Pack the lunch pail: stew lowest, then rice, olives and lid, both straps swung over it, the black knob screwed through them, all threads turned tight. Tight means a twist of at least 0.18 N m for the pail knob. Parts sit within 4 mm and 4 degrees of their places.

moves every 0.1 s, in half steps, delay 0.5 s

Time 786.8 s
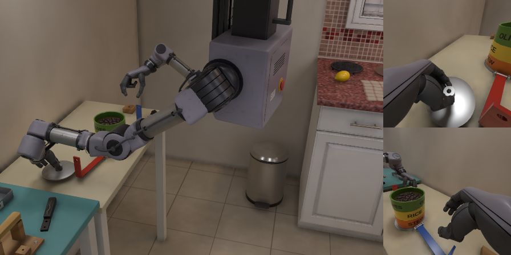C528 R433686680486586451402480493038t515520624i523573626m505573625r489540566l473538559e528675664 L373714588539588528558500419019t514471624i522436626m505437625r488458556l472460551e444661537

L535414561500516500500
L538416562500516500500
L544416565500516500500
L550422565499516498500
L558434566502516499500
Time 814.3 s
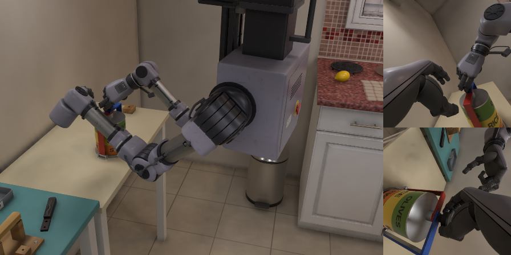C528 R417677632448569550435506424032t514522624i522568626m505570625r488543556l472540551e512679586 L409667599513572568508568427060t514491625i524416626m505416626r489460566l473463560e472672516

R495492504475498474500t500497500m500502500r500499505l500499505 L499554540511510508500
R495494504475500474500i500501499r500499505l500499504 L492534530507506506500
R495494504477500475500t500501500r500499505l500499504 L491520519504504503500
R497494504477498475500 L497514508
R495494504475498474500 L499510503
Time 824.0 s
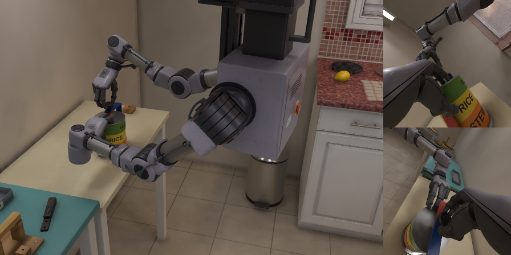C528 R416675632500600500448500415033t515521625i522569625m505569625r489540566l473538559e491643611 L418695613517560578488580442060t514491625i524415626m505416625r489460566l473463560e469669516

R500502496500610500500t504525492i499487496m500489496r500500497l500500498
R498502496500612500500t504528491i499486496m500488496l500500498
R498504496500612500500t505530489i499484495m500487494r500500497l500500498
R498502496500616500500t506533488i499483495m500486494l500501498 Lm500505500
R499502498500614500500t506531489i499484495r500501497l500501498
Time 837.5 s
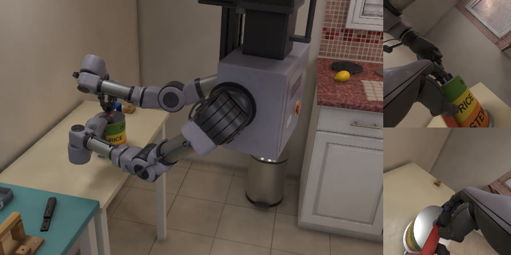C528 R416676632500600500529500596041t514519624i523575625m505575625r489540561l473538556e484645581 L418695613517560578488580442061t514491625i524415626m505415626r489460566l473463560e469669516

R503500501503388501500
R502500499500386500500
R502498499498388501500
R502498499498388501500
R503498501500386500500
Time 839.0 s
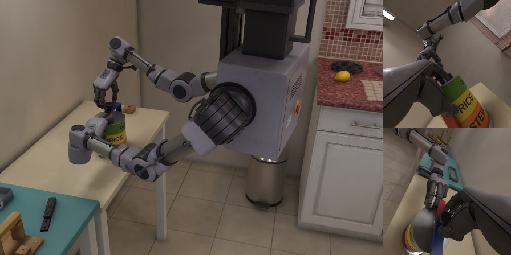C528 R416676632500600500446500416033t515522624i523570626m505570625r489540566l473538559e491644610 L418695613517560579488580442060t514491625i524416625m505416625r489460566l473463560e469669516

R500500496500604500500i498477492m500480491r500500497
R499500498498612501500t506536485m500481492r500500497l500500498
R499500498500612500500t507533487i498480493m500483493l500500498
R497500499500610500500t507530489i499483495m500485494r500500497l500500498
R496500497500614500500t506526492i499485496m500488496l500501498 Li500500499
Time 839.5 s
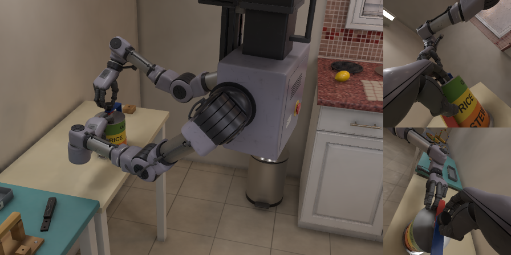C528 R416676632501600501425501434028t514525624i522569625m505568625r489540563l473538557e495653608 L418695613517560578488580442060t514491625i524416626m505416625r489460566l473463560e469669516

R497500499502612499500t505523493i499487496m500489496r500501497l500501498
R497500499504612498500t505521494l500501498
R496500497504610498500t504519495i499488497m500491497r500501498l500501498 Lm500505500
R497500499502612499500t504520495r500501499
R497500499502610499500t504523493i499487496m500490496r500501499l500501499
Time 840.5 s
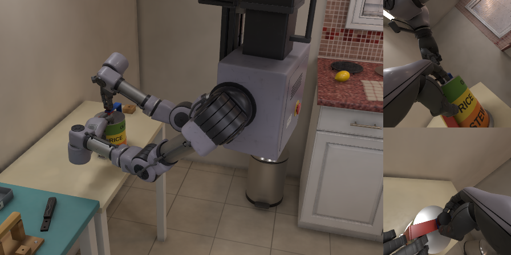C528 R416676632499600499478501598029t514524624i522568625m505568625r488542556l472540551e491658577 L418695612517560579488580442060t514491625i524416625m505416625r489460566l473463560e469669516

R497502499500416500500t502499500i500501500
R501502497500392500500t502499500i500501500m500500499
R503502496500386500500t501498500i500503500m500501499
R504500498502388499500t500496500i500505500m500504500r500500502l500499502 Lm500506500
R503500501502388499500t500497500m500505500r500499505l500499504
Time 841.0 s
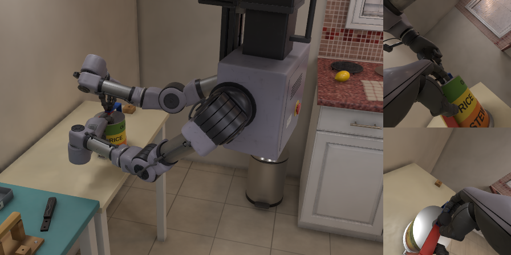C528 R416676632500600500521500598032t512522624i522569625m505570625r488542556l472540551e485648580 L418695613517560579488580442060t514491625i524415626m505416625r489460566l473463560e469669516

R502500499500386500500t500499500r500499505l500499504
R503500501500388500500t501500500m500501500r500499506l500499505
R503498501500388500500r500499505l500499504
R503498501498386501500l500499504
R503500501497386499500
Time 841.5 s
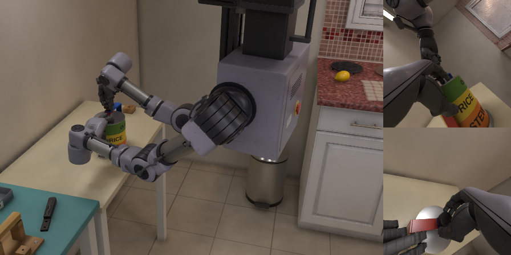C528 R416676632500600500427500569040t514519624i523574625m505574625r488541559l472539553e496664579 L418695612517560578488580442061t514491625i524415626m505415626r489460566l473463560e469669516

R503500501497386499500t500501500i500498500 Lm500506499
R503498501497390499500t500505500i500495500m500496501
R504498503497396499500m500493501
R503498501497426499500t500504500i500495500m500496500
R503498501498468501500t500499500i499495500m500495500
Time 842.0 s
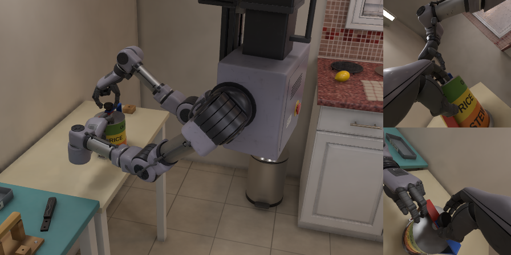C528 R416676632500600501404500473041t515519624i523575625m505575625r489540566l473538559e498662600 L418695612517560579488580442061t514491625i524415626m505415626r489460566l473463560e469669516

Rt500510498i500494499m500495498l500500499
R502500499500502500500t502526492i499488496m500488495r500501498l500500498
R500500500502532499500t504539484i499481493m500482492r500500497l500500497
R500500500502574499500t504538484m500482492r500500497
R499500498500602500500t504538485i498480494m500481492r500500497l500500498
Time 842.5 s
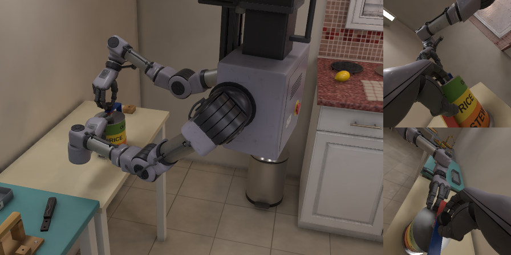C528 R416676632500600500448500415032t516522624i522570626m505569626r489540566l473538559e491643611 L418695613517560579488580442060t514491625i524415626m505416625r489460566l473463560e469669516

R499500498498610501500t504537485i498481494r500500497l500500498
R497500499500610500500t504534487i499482495m500482493r500500497l500500498
R497500499500610500500t504531489i499485495m500484494r500501497l500500498
R497500499500612500500t503527491i499487496m500487495r500501497l500501498
R497500499502612499500t503523493i499489497m500489496l500501498
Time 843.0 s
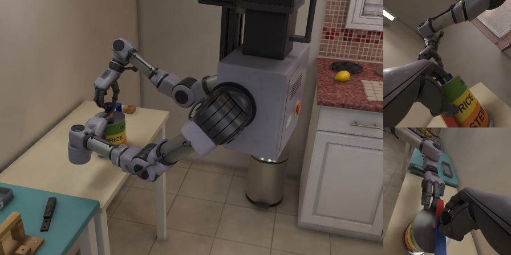C528 R417676632500600500415500447028t515525624i522568625m505568625r489540562l473538556e497657605 L418695613517560578488580442060t514491625i524415626m505416625r489460566l473463560e469669516

R497500499501612497500t503521494i499490497m500490496r500501498l500501498
R497500499501612497500t502520495i499491498m500490497l500501498
R498500501502610499500r500501499
R497500499502610499500t503522494r500501499l500501499
R497500499501612497500
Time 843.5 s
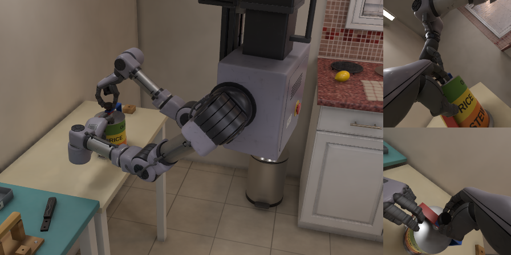C528 R416676632499600499410500545028t515524624i522567625m505568625r488541557l473539553e498666584 L418695613517560578488580442061t514491625i524415626m505415625r489460566l473463560e469669516

R496502500501608497500t504521494
R498500501501586497500t502510498i500496499m500495499
R501500502499546498500t501500500i500501500m500499500
R501500502499518498500t501499500m500501500
Ri500501500
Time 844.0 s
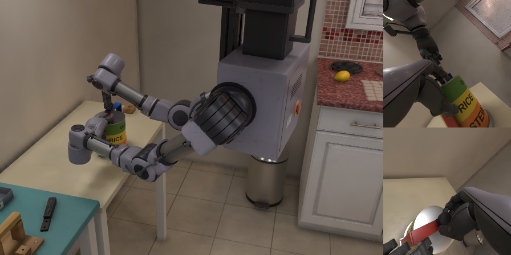C528 R416676632499600500491500600029t514524624i522567625m505568625r488543556l472540551e489655577 L418695612517560578488580442061t514491625i524415626m505415625r489460566l473463560e469669516

Rt501500500i500501500m500501500
Rt500499500i500502500m500501500 Lm500506500
Rt500495500i501506500m500505500r500499501l500499501
Rt501496500r500499505l500499504
R502500499500498500500t501498500r500498508l501498505
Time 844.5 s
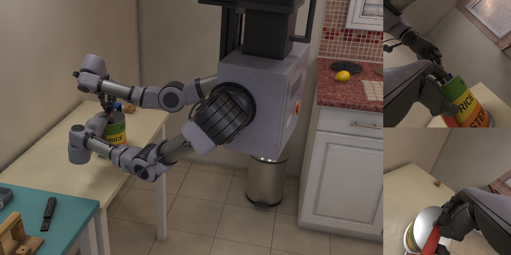C528 R416676633499600501533500594032t514522624i522568625m505569626r488543556l472540551e483643581 L418695612517560579488580442061t514491625i524415626m505416625r489460566l473463560e469669516

R501502497498466501500t501501500i500501500r500498507l500498505
R500504496497422499500r500499505l500499504
R503504496500396500500l500500503
R504500498503388501500r500500502l500500502
R504500500502386499500
R503500501502386499500l500500501
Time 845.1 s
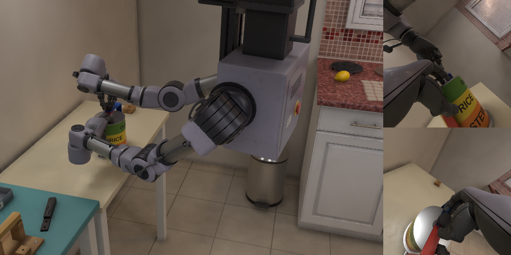C528 R415676633500600500529500596042t514518624i523575625m505575626r489541562l473538555e484647580 L418695613517560579488580442060t514491625i524415626m505416625r489460566l473463560e469669516

R502498499500386500500
R502498499500386500500
R503498501498388501500 Lm500506499
R503500501498386501500
R503500501498388501500
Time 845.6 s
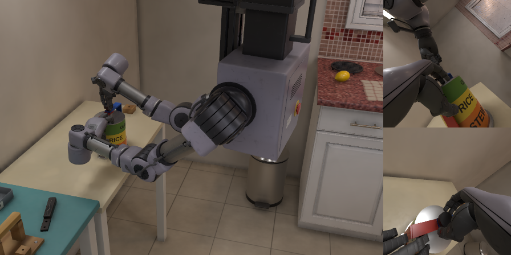C528 R416676632500600500439500579040t515519624i523575625m505575626r489540566l473537559e495664579 L418695612517560579488580442061t514491625i524415626m505415626r489460566l473463560e469669516

R503500501497386499500t500501500i500499500m500498500
R503498501499390498500t500504500i500495500m500495500
R501498502497394499500t500505500m500494500
R503498501497420499500t500505500i499495500m500494500
R503496501498460501500t500499500i500495500m500495500
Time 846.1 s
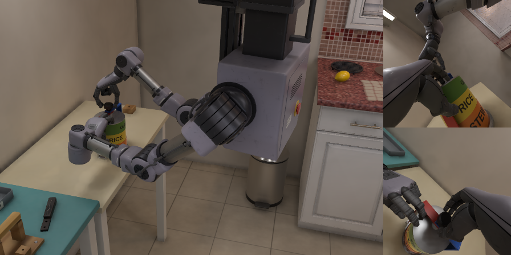C528 R416676632500600501401500487040t515519624i523575625m505575626r489540566l473538560e499663599 L418695613517560579488580442060t514491625i524415626m505416625r489460566l473463560e469669516

Rt501514497i499492498m500493497r500500499l500500499
Rt503529490i499485495m500487493r500500497l500500497
R501500502500524500500t504538485i499482494m500484492
R500500500500564500500t504534486i499483494m500485493r500500497l500500497
R501500497500596500500t504532489i499482495m500484494r500500497l500500498
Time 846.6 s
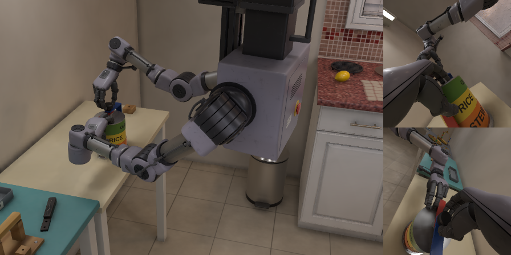C528 R416676632500600500446500416032t515523625i523570626m505569626r489540566l473538560e491643610 L418695613517560579488580442060t514491625i524415626m505416625r489460566l473463560e469669516

R500498496500610500500t503524493i499486497m500488496l500500498 Lm500506500
R498500496500612500500t504526492i499485496m500487495r500500497l500500498 Li500501499
R496500497500612500500t505525492i499487496m500488495l500501498
R497500499500612500500t505523493i499489496m500489496r500501497l500501498
R497500499500612500500t505520495i499490498m500491497l500501498
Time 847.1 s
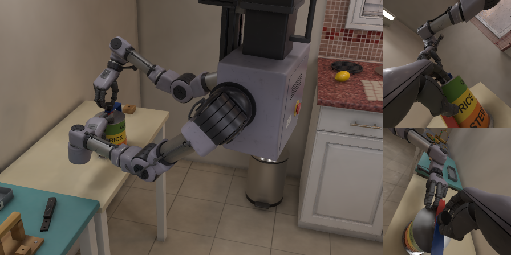C528 R417676632500600500424500435027t514526624i522569625m505567625r489540562l473538556e496656606 L418695613517560578488580442061t514491625i524415626m505416625r489460566l473463560e468669516

R497500499502610499500i499490498r500501498l500501498
R496500497501614497500t504521494i499489497r500501498
R496500497501612497500r500501499l500501499 Li500500501
R497500499502612499500
R496500500502612499500t505523494m500491497r500501500
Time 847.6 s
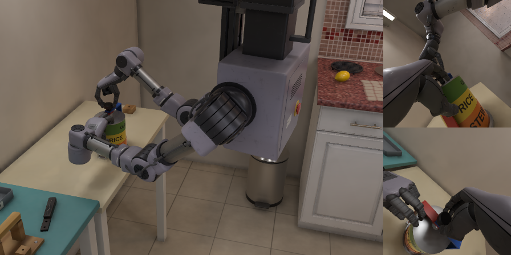C528 R416676632500600499405500531028t514524624i522568625m505567625r488541558l473539553e498666586 L418695612517560579488580442060t514491625i524416625m505415625r489460566l473463560e469669516

R496500500501612497500t505524493i499489497m500490496
R496498500501594497500t504514497i500494499m500494498
R498498501501556497500t502501500i500499500m500499500r500499500 Lm500507499
R498498501499520498500t502499500i500501500m500500499 Li500500499
R498498501499506498500m500500499
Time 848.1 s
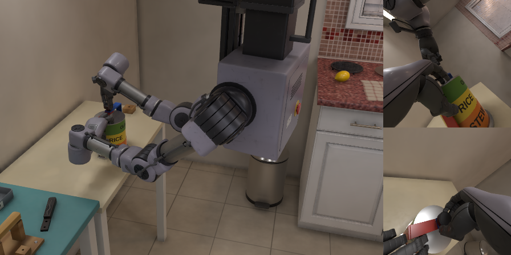C528 R416676632499600499477501597028t513524624i522567625m505567625r488542556l472540551e490656577 L418695612517560579488580442061t514491625i524415626m505415625r489460566l473463560e469669516

Rt502500500i500501500m500501500
Rt501500500i500501500
Rt501496500i500504500m500504500
Rt502496500i500505500m500506500r500499504l500499504 Li500500501
R502502499500500500500t502497500r500499505l501498505
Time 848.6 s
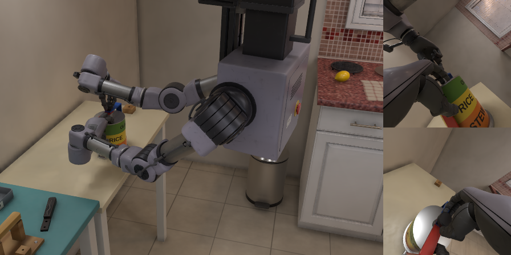C528 R416676632500600500532500595032t512522624i522569625m505569625r488542556l472540551e483644581 L418695613517559579488580442060t514491625i524416625m505415625r489460566l473463560e469669516

R502502499500494500500t501500500m500502500r500500507l501498506
R501502497500484500500t501501500r500499506l500499504
R499502498500460500500t500502500l500500503
R501504497500426500500l500500502 L502510499
R504504498500402500500r500500501 L504514498
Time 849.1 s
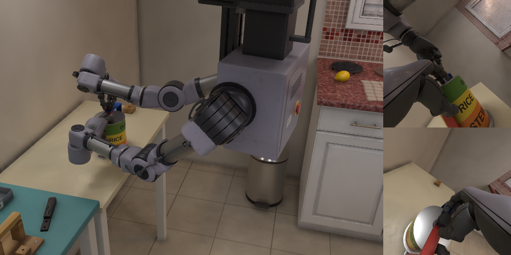C528 R416676633500600500533500595041t514518624i523573625m505574625r488541558l473539553e483643581 L418695613517560579488580442061t514491625i524415625m505415625r489460566l473463560e469669516

R504502498500392500500 L504516498
R502500499500390500500 L503518501m500508500
R502498499502392499500 L503520501i500502500m500509500
R503498501500392500500 L504520500m500510500
R503500501500392500500 Li500504500m500512500
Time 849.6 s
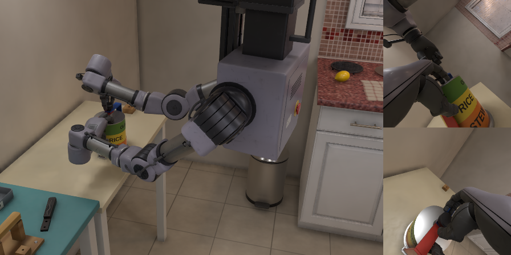C528 R416676632500600500493500600040t515519624i523574625m505575625r489540565l473538559e490657577 L418695613517559579488580442061t514491625i524415626m505415625r489460566l473463560e468669516

R504500500500390500500 Li500505499
R504500498498390501500 Li499506499m500514499
R503498501497392499500
R504500503497390499500 Li499506500m500515499
R504500503497392499500t500503500i500497500m500497500 Lm500516499
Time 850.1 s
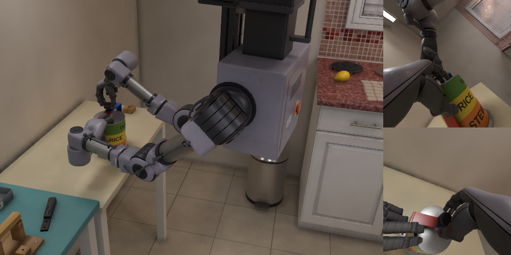C528 R416676632500600500412500548040t515519624i523574625m505575625r489540566l473538559e498666585 L418696612517558579487581443064t514491625i524413626m505412625r489460566l473463560e468668516

R505500502497392499500t500507500i499494500m500493500 Li499506500
R504498500497412499500t500510500i499491500m500491500 Lm500516499
R504496500498452501500t500504500i499492500m500489500 Li499506501m500517499
Rt500505499i500497499m500499499
Rt500521494i499490497m500492496r500500498l500500498 Li499506501m500517499
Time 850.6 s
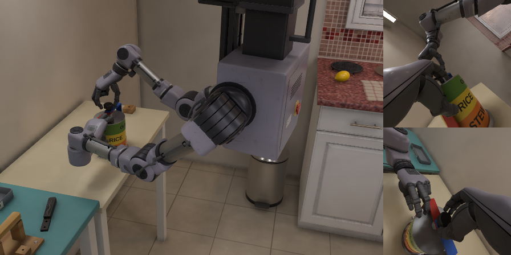C528 R416677632500600501413500451040t515519624i523574625m505575625r489540566l473538559e496656606 L418696612517558580488581443063t514491625i524414625m505412625r489460566l473463560e468668516

Rt502537485i499484494m500486492r500500497 Li499507500
Rt503541482i498480493m500481491r500500497l500500497 Lm500518498
R502498499500506500500t504541482i498478493m500479491r500500497
R499498498500524500500r500500497l500500498
R499500498500546500500t504540482r500500497l500500498
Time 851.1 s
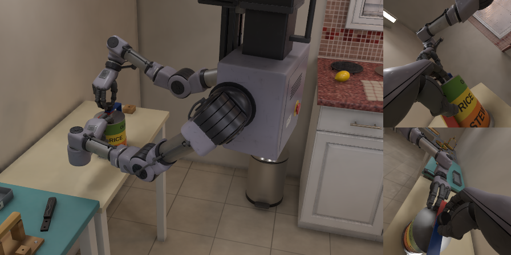C528 R416676632499600500447500415031t516523625i522569626m505568626r489540566l473538559e491643611 L418696612517558580487581443062t514491625i524415626m505413626r489460566l473463560e468668516

R499500498500566500500r500500497l500500498 Lm500518497
R498500501500574500500
R498500501500572500500r500501498l500501498 Lm500519497
R498500501500564500500 L504522498
R498498501500556500500 Li499506499
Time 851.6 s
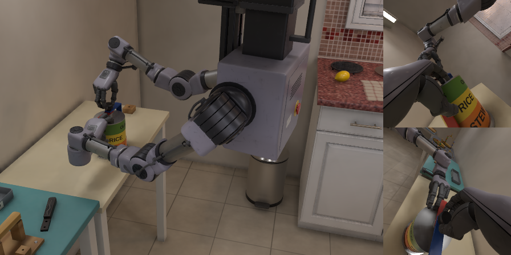C528 R417676632500600500438500422027t514526624i522568625m505568625r489540561l473538556e494650609 L418696613517558580488582443061t514491625i524416626m505414626r489460566l473463560e468668516

R498498501500550500500t508541481r500501499l500501498
R498500501502542499500
R499500503502536499500 Lm500520497
R499498503503532501500t510542481i498481493r500501499l500501500 Li500505500
R499498503502528499500 Lm500520496
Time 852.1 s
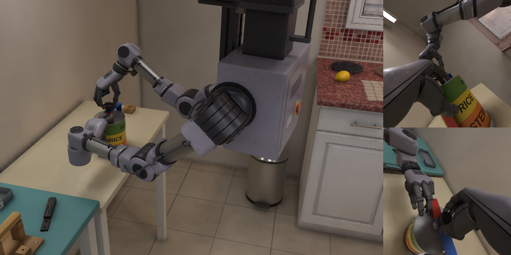C528 R417676632500600499404500471027t512525624i522567625m505568625r488541558l473538553e499662600 L418696613517558580488582444061t514491625i524416626m505414626r489460566l473463560e468668516

R499498503500526500500
R499498503500522500500
R500498500502520499500 Lm500520496
R500498500502518499500 Lm500521496
hold
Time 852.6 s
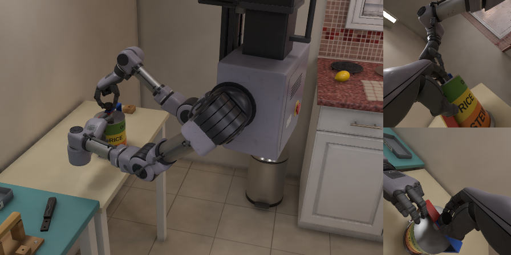C528 R416676632500600500400500505027t512525624i522567625m505568625r488542556l472540551e499665592 L418696613517558580487582444061t514491625i524416625m505414625r489460566l473463560e468668516

hold
R501500502500474500500 Li500504501
R501500502500450500500t507533488i499485495m500485494
R500500500500454500500t501512498i500495499m500495499 Lm500521496
R501500497500468500500t496500500i500499500m500501500 Lm500521496
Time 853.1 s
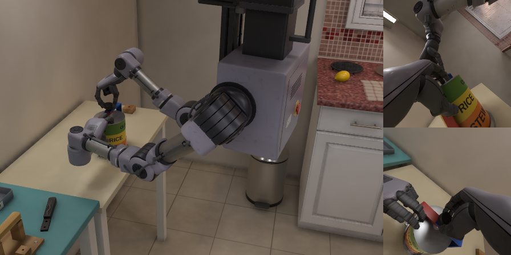C528 R416676632500600500402500521027t513525624i522567625m505568625r488543556l472540551e499666589 L418696613517558580487582444060t514491625i524416625m505415625r489460566l473463560e468668516

R501500497500482500500t495500500i500500499m500502500
R502500499500490500500t496500499i500501500m500502500 Li500504500
R503500501500494500500m500502500
R503502501500494500500t497499499i500503500m500503500 Lm500522496
R503502501500486500500t498495499i501506500m500506500r500499503l500499502
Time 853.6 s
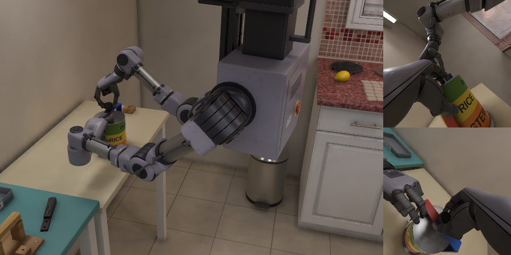C528 R416676632500600500400500494029t518523625i522568625m505567625r488543556l472540551e499664596 L418696613517558580487582444060t514491625i524416626m505415625r489460566l473463560e467668516

R503502501500472500500t499496499r500498506l500498505
R502502499499440498500t501498500i500503500m500502500r500497507l501498506 Li500503499
R504502498499412498500t502503500i500498500m500498500r500499507l500499506 Lm500522495
R504500503500400500500t502508501i499494500m500494500
R503500501498402501500t501510500i499491500m500491500l500500502
